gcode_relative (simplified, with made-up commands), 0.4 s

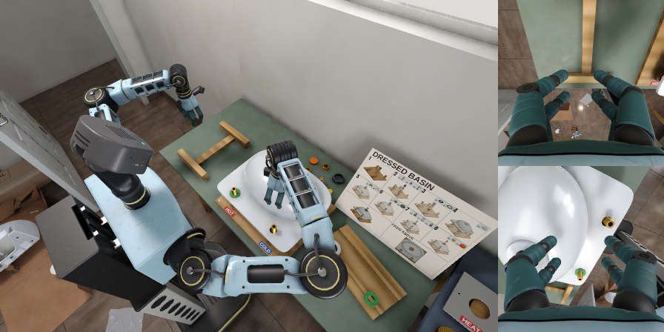R 406 -166 265, 0 1 -100, -93 -37 0, 66, tips 19 -41 131, 19 41 131, -19 41 131, -19 -40 131. L 414 371 249, 0 0 -100, 2 -100 0, 35, tips 19 25 131, 19 -25 131, -19 -25 131, -19 25 131. Base. Camera 91 -445 1013, 35 47 -81, 74 -67 -7

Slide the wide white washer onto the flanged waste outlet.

T1 G91 G1 X34.7 Y-99.3 Z-28.4 A0.1 B0.2 C25.2 S66.3
T2 G91 G1 X0.0 Y-0.4 Z0.1
